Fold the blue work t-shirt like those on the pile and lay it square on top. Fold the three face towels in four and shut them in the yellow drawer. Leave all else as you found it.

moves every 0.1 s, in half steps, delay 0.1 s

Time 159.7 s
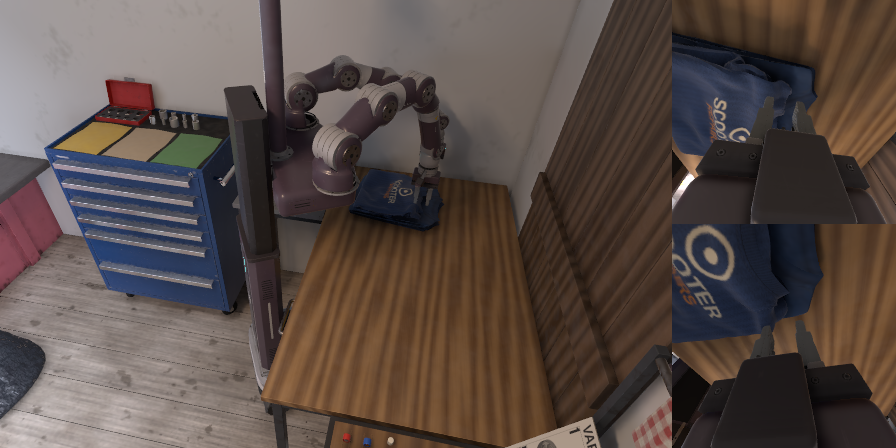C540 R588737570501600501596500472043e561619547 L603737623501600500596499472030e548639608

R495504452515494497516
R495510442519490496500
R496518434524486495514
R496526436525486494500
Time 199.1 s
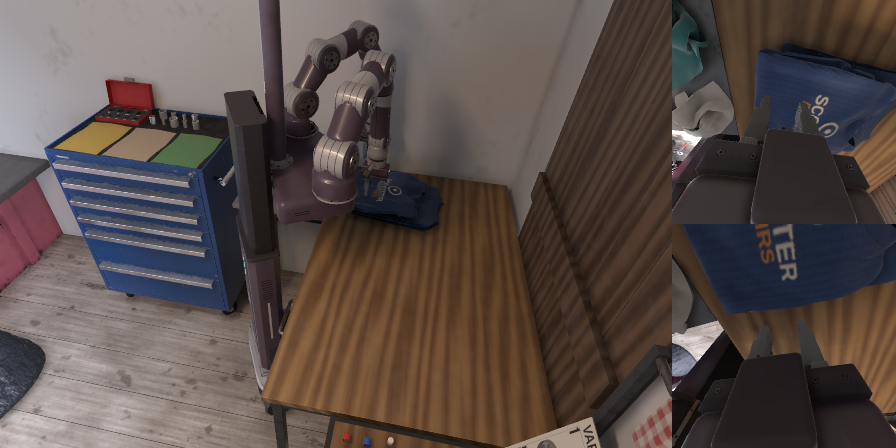C540 R544733574500600501596501472038e535609557 L544729636500600500596500472038e525606623

R548492420500500500504 L505486496498500501504
R541494428 L503490498
R532496442 L502494499
R522500459
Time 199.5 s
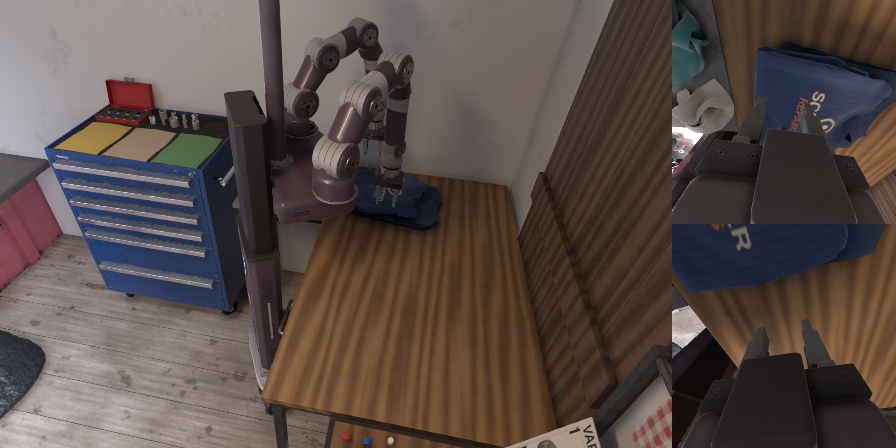C540 R554731558499600501596501473048e545606547 L545726636499600499596500472049e525604622

R513500473 L499498498
R505500486
hold
hold
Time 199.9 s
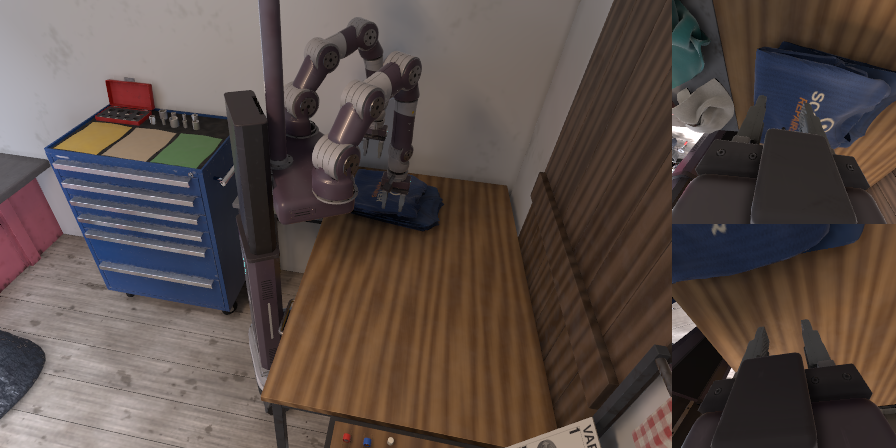C540 R558731552499600501596501473048e548605543 L545726636499600499596500472049e525604622

hold
B499500500
B493502500
L498498497 B481505501
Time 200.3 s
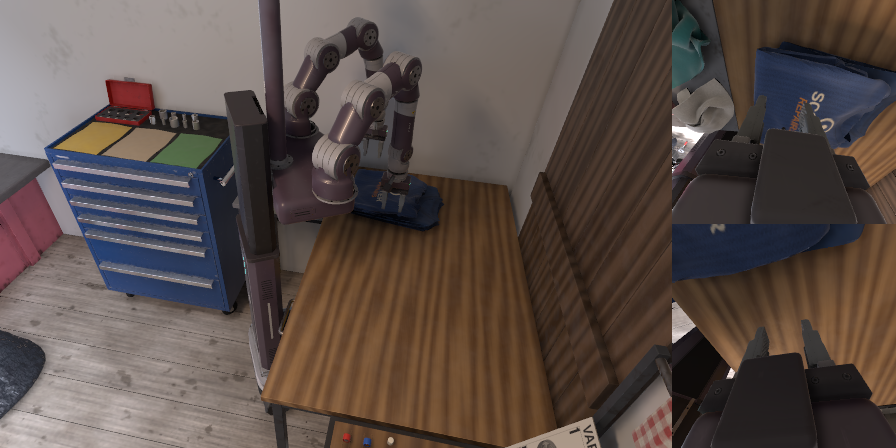C540 R558731552499600500596501473048e548605543 L545726636499600499596500472049e525604622

L493496498502500499500 B467508501
R489496498499500498500 B456511501
B448513501
R494498499 B443514501
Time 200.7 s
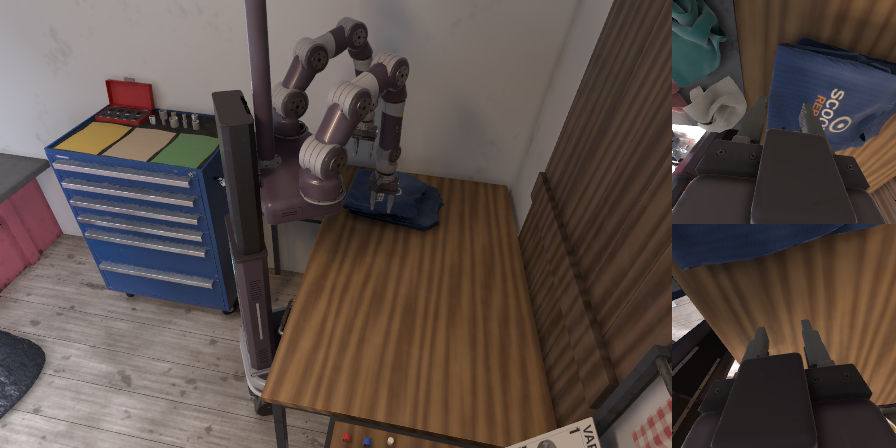C540 R544731551499600500596501473048e534605542 L532726635499600499596501472049e510603621

B442515502
B446514502
B452512501
R503500498 B461510501
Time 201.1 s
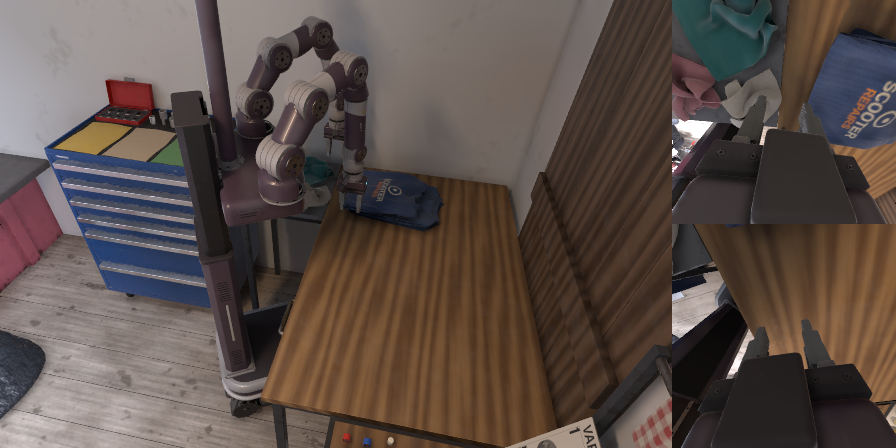C540 R518731549500600500596500473048e509605541 L505726633500600499596500473049e485604619

B472507501
B486503500
L506502498
hold
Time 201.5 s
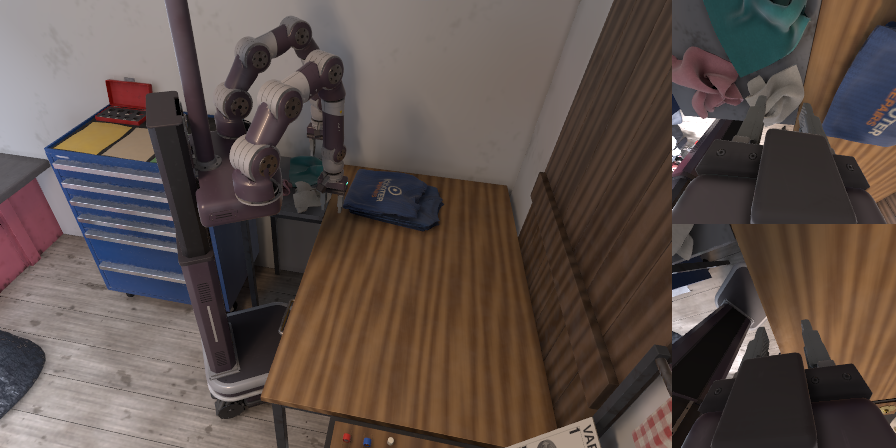C540 R504731548500600500596500473048e496606539 L491726632500600499596500473049e472604618

hold
hold
hold
hold
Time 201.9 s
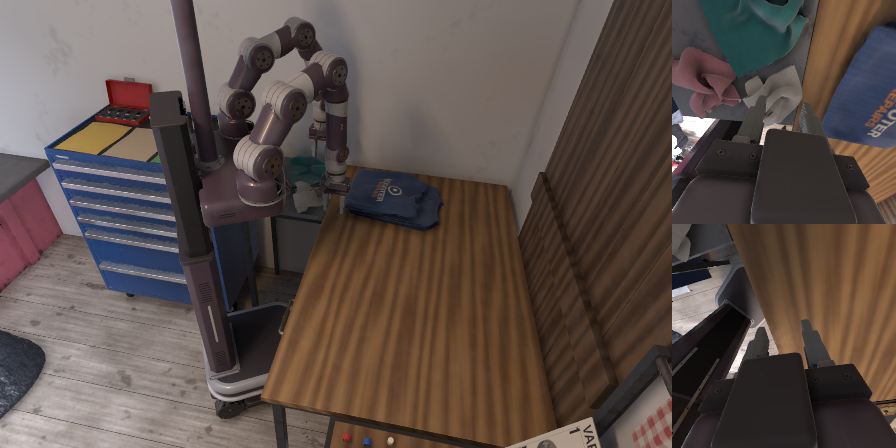C540 R506731548499600500596501473048e496605539 L493726632499600499596500473049e472604618

hold
hold
R502500499502500499503 L502502503502500499500
R502500499502500499504 L503506508504500495500
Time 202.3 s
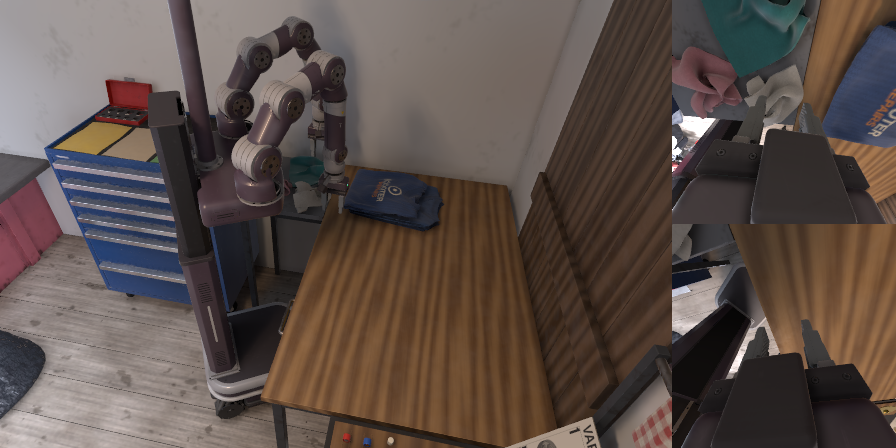C540 R505731548500600500596500473048e496605539 L492726632500600499596500473049e472604618

R503502498504502499500 L507514517507500492500
R506506498508502497505 L513520525509502489500
R512508499512502496500 L521528529511502482500
R513510498513502498500 L527532530512502479500
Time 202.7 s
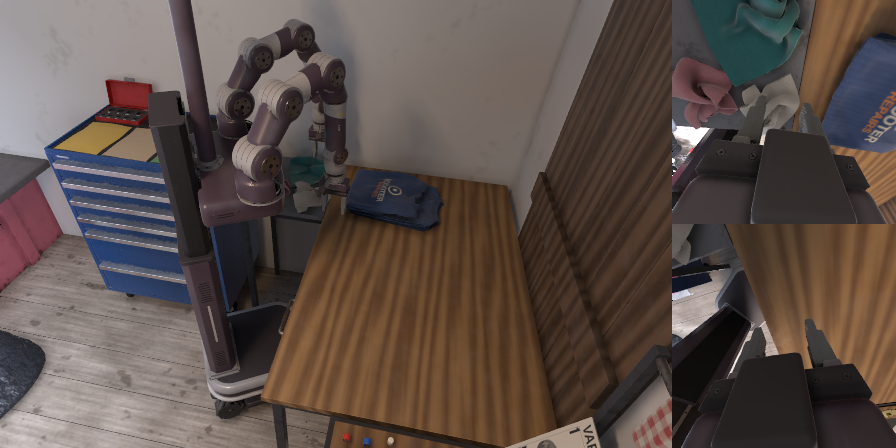C540 R506732549501600503596500473057e495607537 L494730636505600504596496472049e472607620

R509512496512500496505 L526530526511502477500
R508510497510500497500 L525526517506504478500
R508508497510500497500e486520471 L523522508502504476500
R508508497510500497506 L522520504496504474500
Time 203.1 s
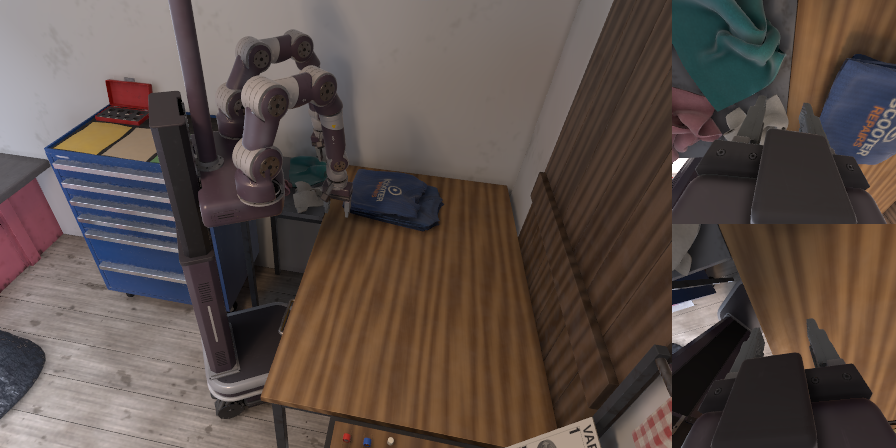C540 R509735549503599512596500472062e489613527 L500737642518597513595487470049e470616619

R511510502509500496500 L531528492492506471500
R509514499510500497500 L529526489493506473500
R509510496512500496504 L527516480492504471500
R509510496514502495500e492522476 L529514472488504469500
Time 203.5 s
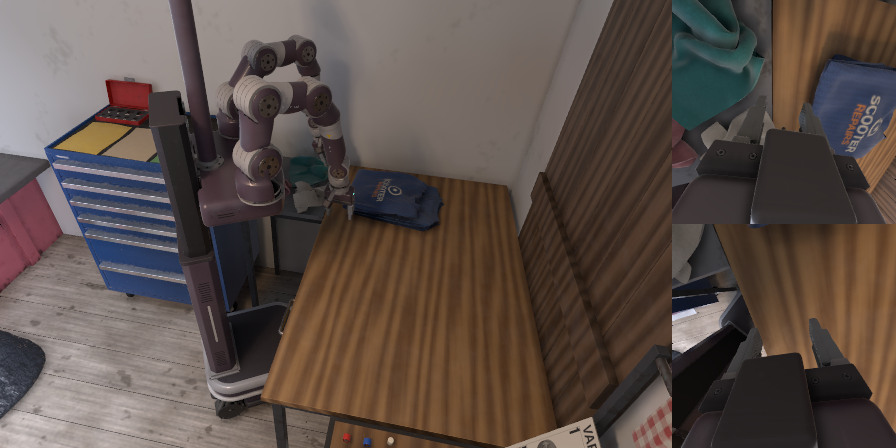C540 R512738549505598520596501472068e486618520 L506742642537593509589468468049e473621627

R510510497514500495504 L528512467485504469500
R513512498512500496500e513516491 L525510462482506469500
R512512499512500496504e520510497 L520504456479506471508
R512512499512500496500e516512495 L514498451476504473500
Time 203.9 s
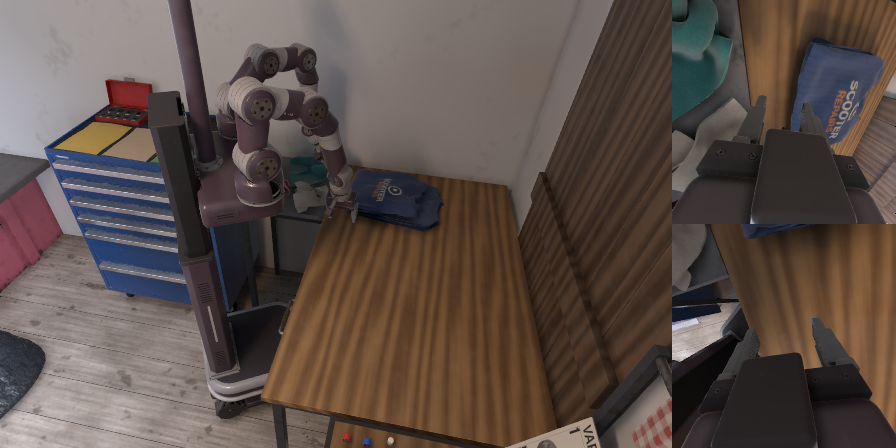C540 R514740549508595530596501472076e486622516 L513745635557582498578445470049e473629631

R510510497512500496504e512514493 L510494449474504474513
R509508499511500495500 L507492453475504476500
R509508499509500496503e511514495 L513502463481504481500
R509508499510500497500 L522520476
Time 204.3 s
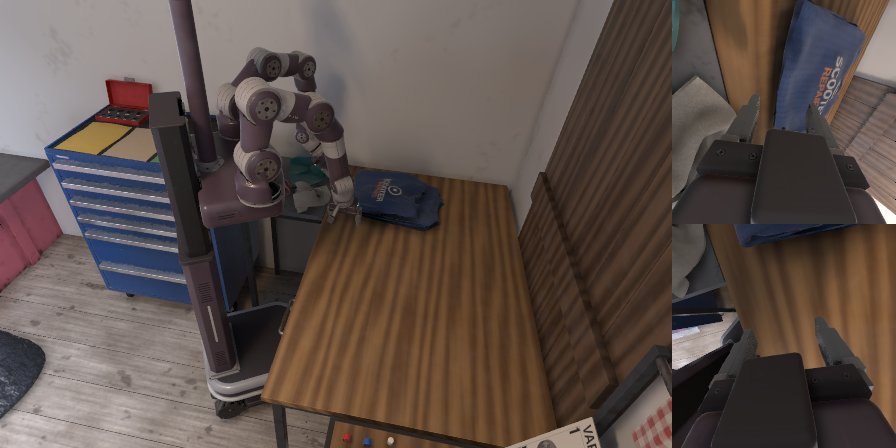C540 R517743549511592538596500472084e489626515 L516745625570569482566427479066e473636634

R509508499508500497500 L529536486
R506506498508500497500e509510496 L527542490
R504502499506500498503 L520536493
R503500498 L512524496
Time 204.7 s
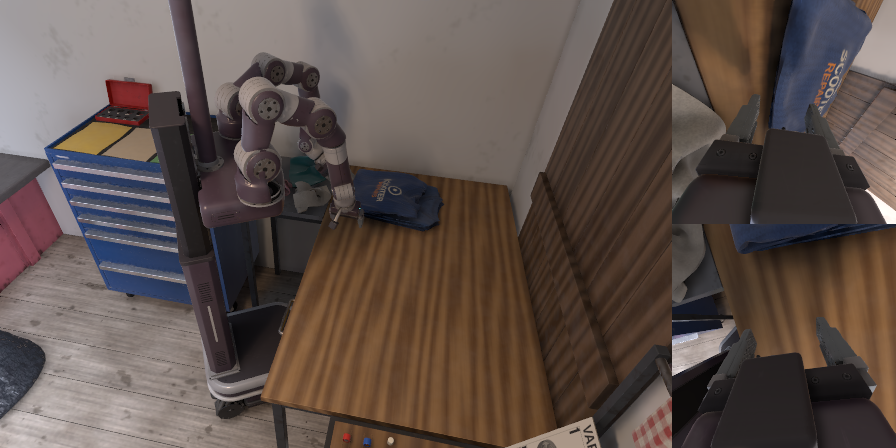C540 R519745549512589544596500472087e491628513 L522752621573565478562424482066e477646632

R499500498502500499500 L506512498
hold
hold
hold
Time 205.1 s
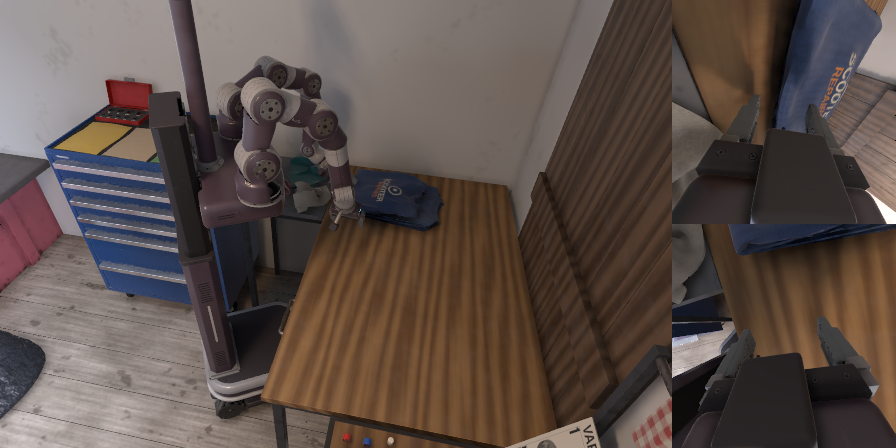C540 R520745549513588545596500472090e492629513 L524756621573565478562424481066e478649630

hold
hold
L500496500
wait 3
L502498499
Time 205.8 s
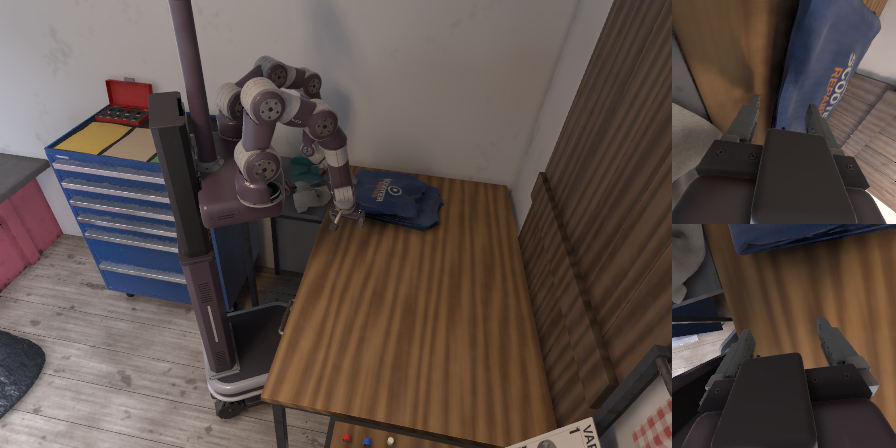C540 R520745549513588545596500472090e492629513 L524756621573565479562424481066e478649630

L503498498
L505500496
L508500494499500498500
L509498496
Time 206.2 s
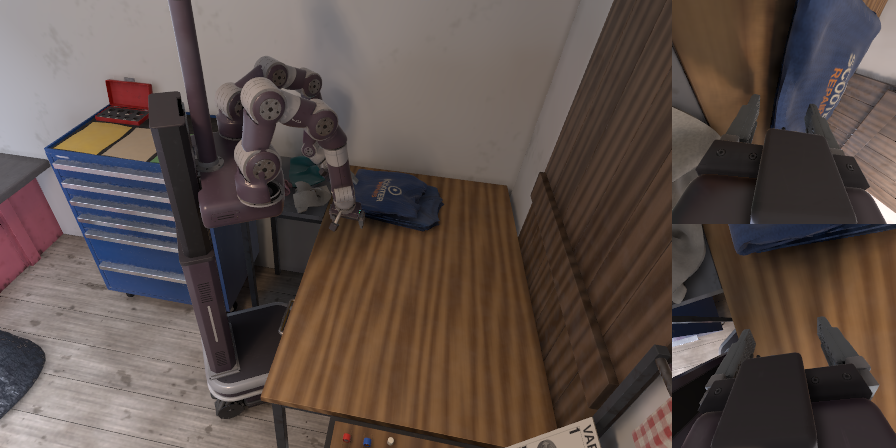C540 R520745549513588545596500472090e492629513 L525756621573565479562424481066e478649630

L509498496
L508500494
L508500494
L509498496
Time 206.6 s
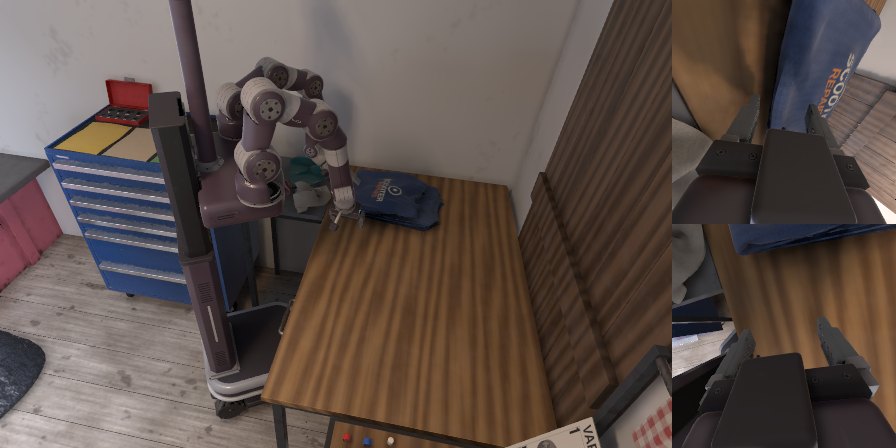C540 R520745549513588545596500472090e492629513 L527756620573565478562424482066e480650629

L509498496
L509498496
L509498496
L509498496
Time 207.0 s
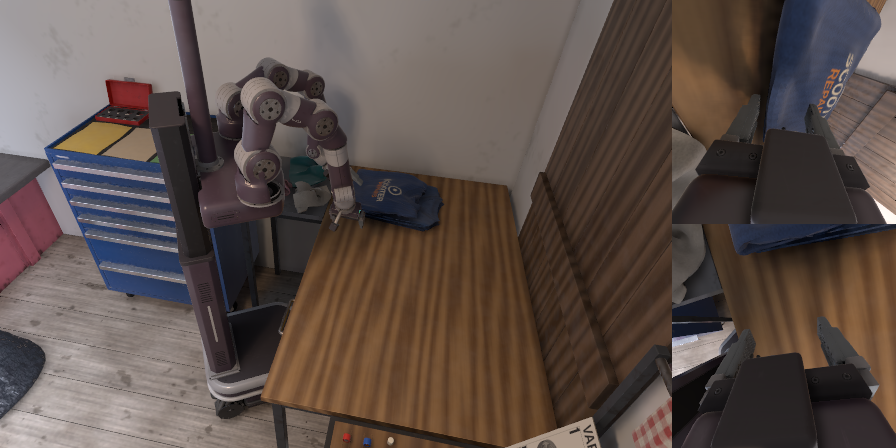C540 R520745549513588545596500472090e492629513 L530756619573565478562424482066e481650627

L509500496
L508500494499500498500
L506498495
L503498498
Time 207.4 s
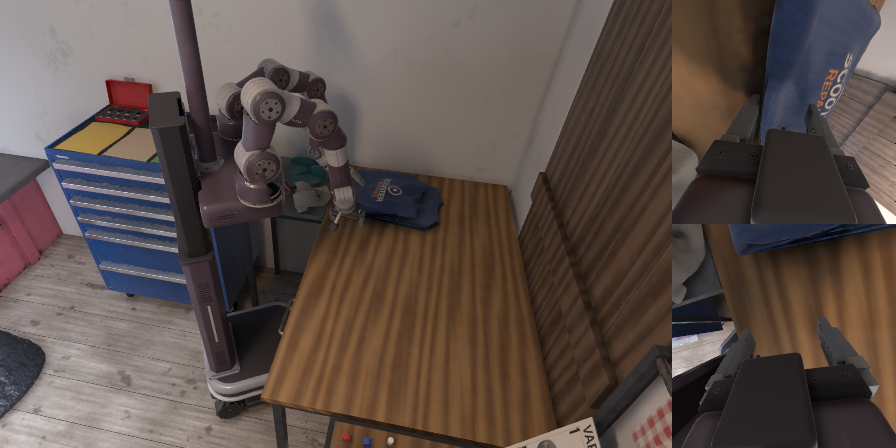C540 R520745549513588545596500472090e492629513 L532756618574564478561423482066e482651626

hold
hold
L499498498
hold
hold
L496500498
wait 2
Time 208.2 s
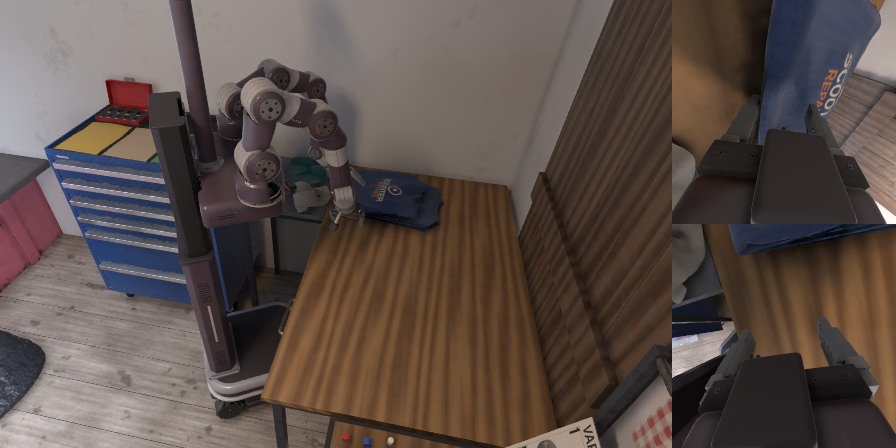C540 R520745549513588545596500472090e492629513 L532757618574564478561423482066e482651626

hold
L500498500500500500497
hold
L499496498500500500494
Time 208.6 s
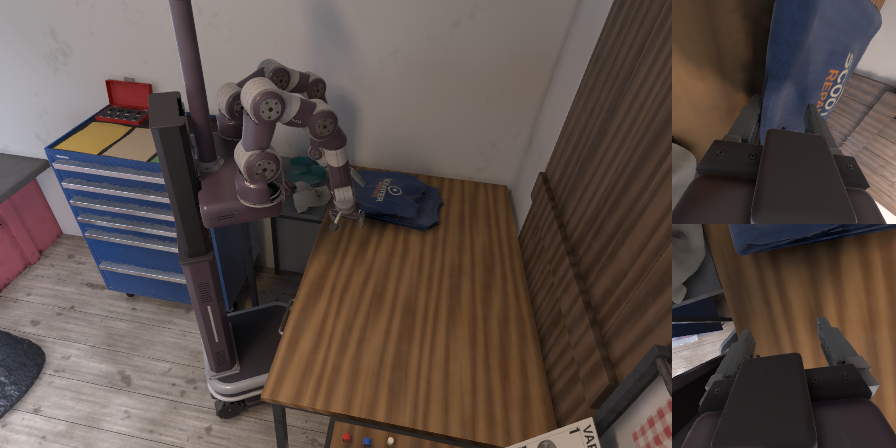C540 R520745549513588545596500472090e492629513 L532757618574564478561423482063e482651626

L497494500
L497494500502500499488
L497494500
L497492500501500502488
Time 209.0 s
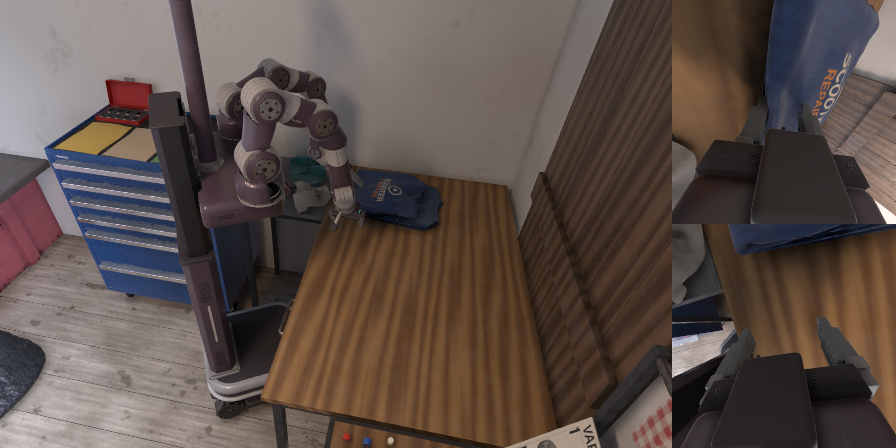C540 R520745549513588545596500472090e492629513 L532756618574564478561423482045e482651626

L497490500
L499490498500500500488
L499492498
L497492500500500500489
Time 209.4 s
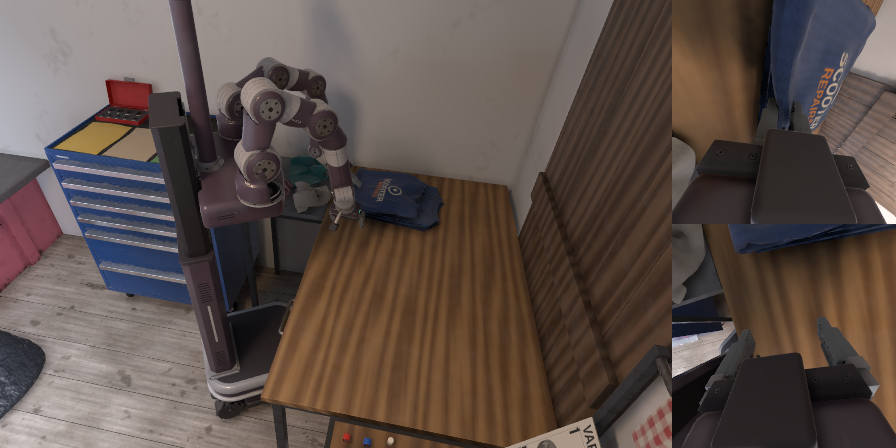C540 R520745549513588545596500472090e492629513 L532754618573564478562423482021e482649626

L497492500
L497492500500500500495
L497492500
hold
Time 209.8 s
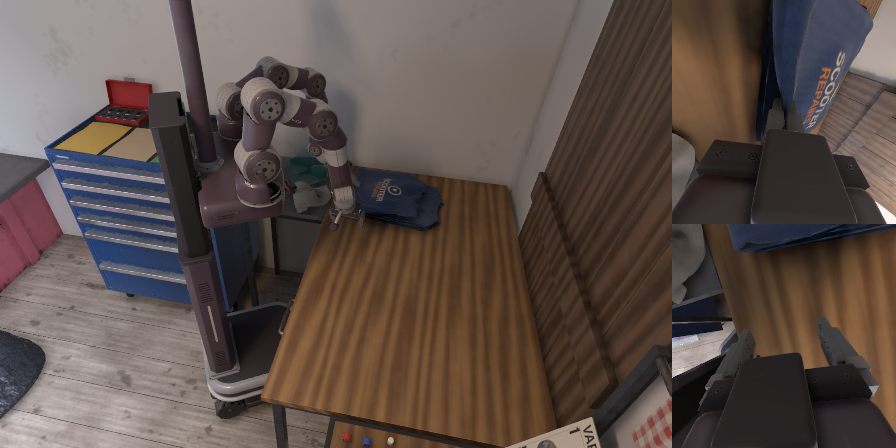C540 R520745549513588545596500472090e492629513 L532753619573564478562424482007e482648626

L499496498
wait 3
L497496500
hold
L499498498
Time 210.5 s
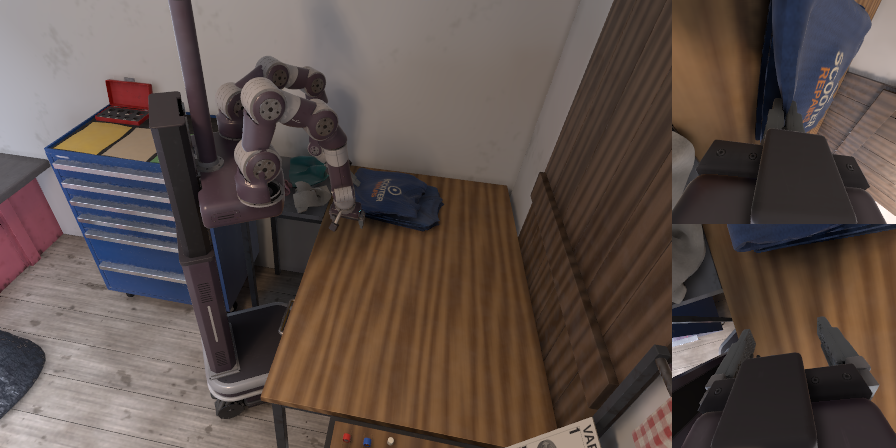C540 R520745549513588545596500472090e492629513 L532752619573564478562424482007e482647626

hold
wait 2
R499498498 L499492498
R502498499 L500486497
R506498498e512498503 L502476496501500502500e500494497
